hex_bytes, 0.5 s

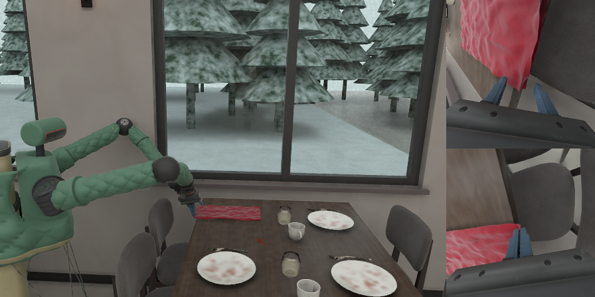R -160 819 1856, 21 98 -1, -98 21 3, 2. L -152 840 2018, 67 74 -2, -74 67 2, 56. Camera 843, 0 23 97, 100 -1 0

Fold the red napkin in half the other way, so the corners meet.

8097FB802800800802F938057FC807800801801D22
